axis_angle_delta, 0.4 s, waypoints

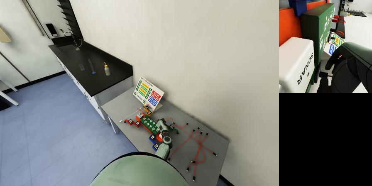R 590 -260 97, 63 -59 -50, 72 69 9, 12, tips 22 34 129, 24 78 131, 8 53 89, -13 49 79. Base. Head 0 44. Camera 113 0 987, 72 0 -69, 0 -100 0

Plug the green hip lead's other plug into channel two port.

position: -2.0 2.0 4.0; rotation: 0.94 0.29 -0.18 7.6; gripper: 1.2; thumb: 0.0 -0.1 0.0; index: 0.1 0.1 0.0; middle: 0.0 0.0 0.0; ring: 0.0 0.0 0.0
base: 0.0 0.0 0.0
head: 0.6 0.4
